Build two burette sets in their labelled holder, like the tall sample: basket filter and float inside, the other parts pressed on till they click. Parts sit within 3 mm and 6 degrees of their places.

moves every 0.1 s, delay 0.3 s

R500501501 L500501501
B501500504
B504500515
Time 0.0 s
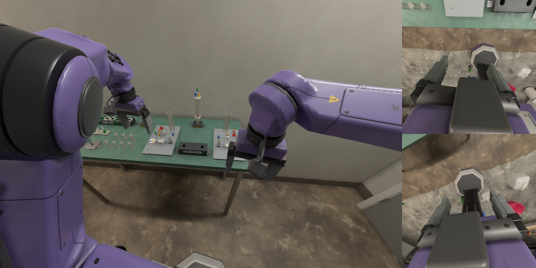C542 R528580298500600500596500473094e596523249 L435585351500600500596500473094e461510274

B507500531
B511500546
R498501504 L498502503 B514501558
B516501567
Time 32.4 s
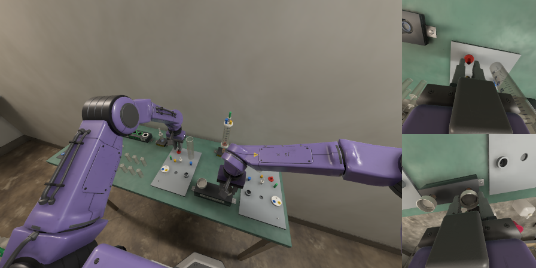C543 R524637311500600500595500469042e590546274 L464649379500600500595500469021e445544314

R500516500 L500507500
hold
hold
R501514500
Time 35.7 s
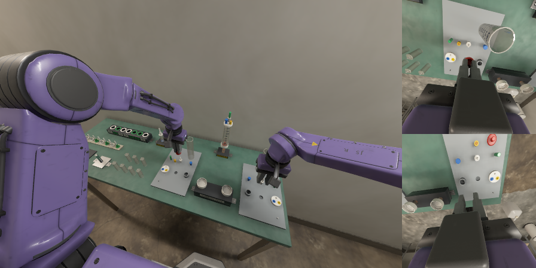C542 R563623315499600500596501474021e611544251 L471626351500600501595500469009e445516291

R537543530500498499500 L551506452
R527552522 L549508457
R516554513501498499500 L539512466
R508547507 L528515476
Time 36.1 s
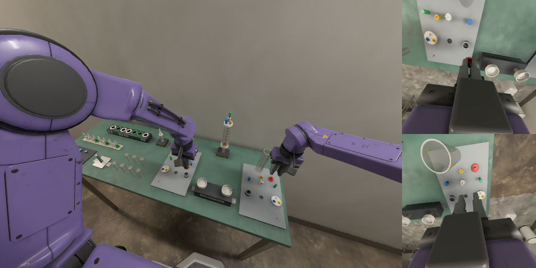C543 R580629327499600500597501475021e612549255 L485627332500600501595501469009e454512281

R502532503 L515513487
hold
R500506501500500500500
R500502500
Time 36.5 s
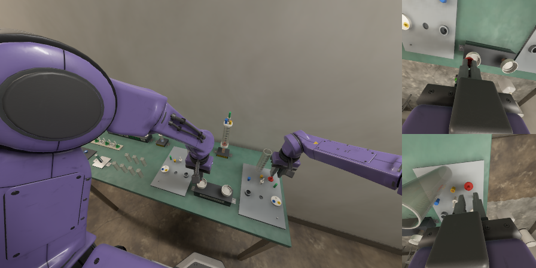C543 R585645331500600500597500477021e611557260 L497631321499600500595501469009e461513278

hold
hold
R500503500 L500502500
R500506500 L500503500
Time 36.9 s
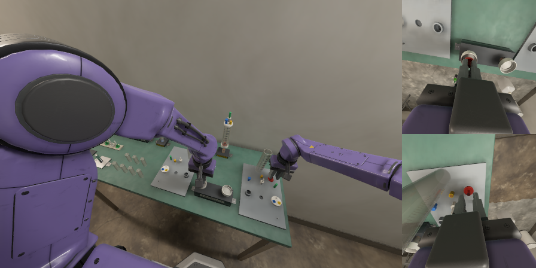C543 R585647332500600500597500477021e611557260 L498632320500600500595500469009e462513279

R500509500 L500506500
R500510500 L500509500
R500511500 L500511500
R500511500 L500511500
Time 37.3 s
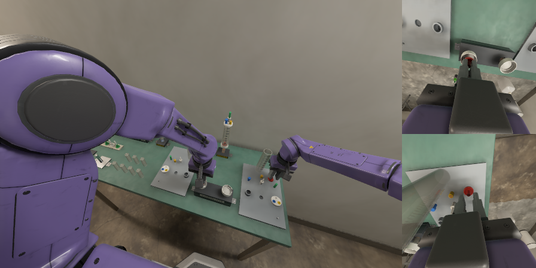C543 R585649332500600500597500477021e611558260 L498632320500600500595500469009e462513279

R500509500 L500509500
hold
hold
hold
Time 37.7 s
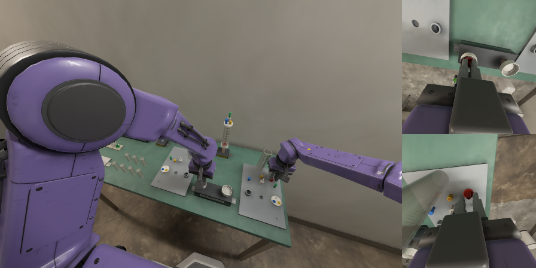C543 R585652332500600500597500477021e610559261 L498636320500600500595500469009e464515281

hold
R500501500500500500487 L500501500500500500510
L500501500500500500508
hold
hold
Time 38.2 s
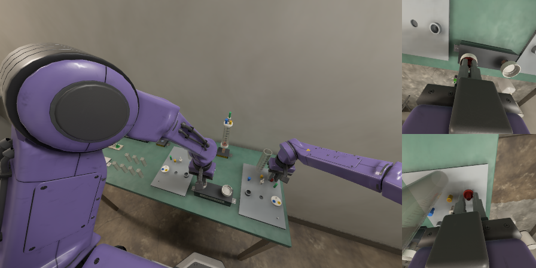C543 R585653332500600500597500477009e610560261 L498636320500600500595500469009e464515281

R500501500500500500497
R500501500500500500505
hold
R500496500 L499493503500503500500
R500488500 L498482507500508500500
R498473499 L495474516500513500500
R496456497 L492474524500517500500
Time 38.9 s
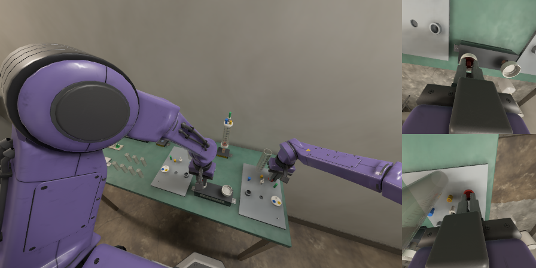C543 R585653332500600500597500477009e611560261 L498636320500600500595500469017e464515281

R490445491 L489477531500520500500
R481442483 L488480535500521500533
R470452474 L488482537500521500500
R460467465 L488483538500521500500
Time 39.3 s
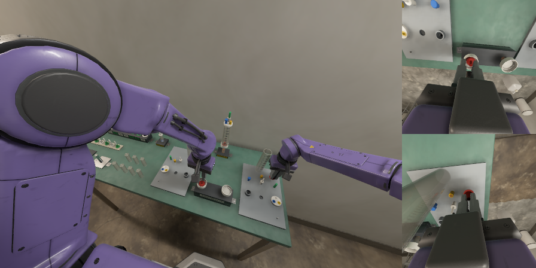C543 R585643331500600500597500477009e611554258 L496628325500600500589500455017e457513282

R451482460e499483489 L488483538500521500500
R445493460e495486496 L488483538500521501500
R440500464 L487484538500522501500
R436503471 L488484538500522500500
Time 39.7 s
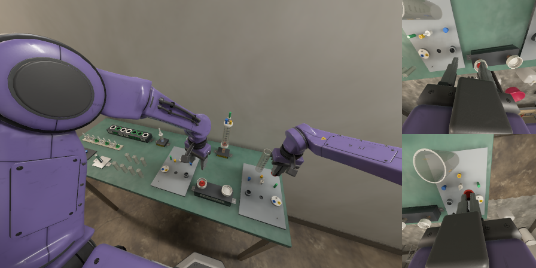C543 R577628325500600501597500477009e612547253 L493622336500600500577500437050e451514287

R433504479 L488485538501521500500
R431503487 L488485538501521500500
R431504494 L487488538501521500500
R432506498 L487491539500521500500
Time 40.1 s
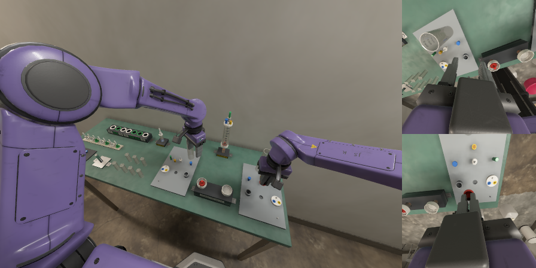C542 R555626312501600500597500477009e607542256 L489616350500600499557499418050e443519295

R442510500 L488500535500520500500
R456514500 L491512529500518500500
R473514500 L494516519501514500500
L498512510
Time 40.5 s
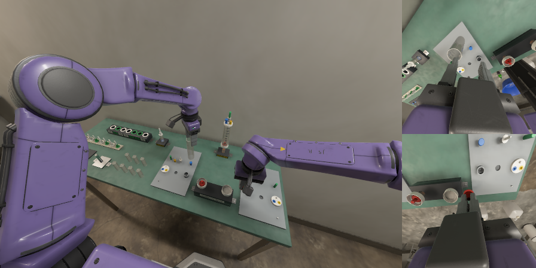C543 R533627310501600500597499477009e595542268 L485612363500600500535500406050e440524302

L500505503
hold
hold
hold
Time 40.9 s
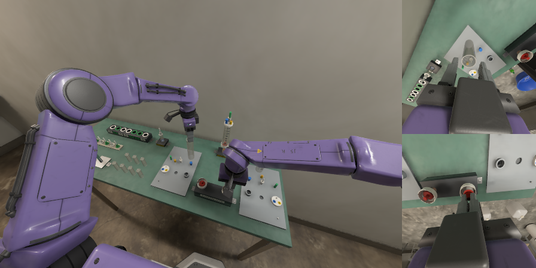C543 R524631310500600500597500477009e591543271 L483616369500600500520500402050e440529305

R499503500 L500507500
R500505500 L501514499
R500508500 L501520499
R500510500 L500523499
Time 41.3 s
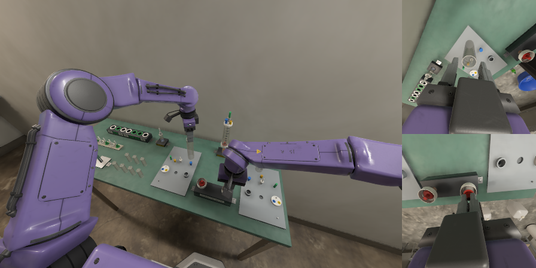C543 R524631310500600500597500477009e591544272 L483616370500600500520500402050e439529305

R500511500 L500525500
R500511500 L499525500e500511508
R500508500 L500518500
hold
